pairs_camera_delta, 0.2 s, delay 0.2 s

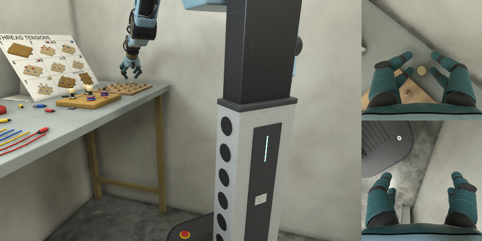R 363 191 1156, -7 86 50, 0 -50 87, 112, tips 19 -66 131, 19 66 131, -19 66 131, -19 -66 131. L -279 -256 1356, -22 54 81, 93 -12 34, 35, tips 19 25 131, 19 -25 131, -19 -25 131, -19 25 131. Base. Camera 1076, -1 -95 -31

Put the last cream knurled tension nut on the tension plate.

R: position x=+0 y=+0 z=+0 thumb thumb_x=+0 thumb_y=+0 thumb_z=+0 index index_x=+0 index_y=+0 index_z=+0 middle middle_x=+0 middle_y=+0 middle_z=+0 ring ring_x=+0 ring_y=+0 ring_z=+0 | L: position x=+1 y=+19 z=+5 rotation rx=+0.0 ry=+0.0 rz=+0.1 grip=+1 index index_x=+0 index_y=+0 index_z=+0 middle middle_x=+0 middle_y=+0 middle_z=+0 ring ring_x=+0 ring_y=+0 ring_z=+0 | base forward=+0 left=+0 turn_left=+0.0
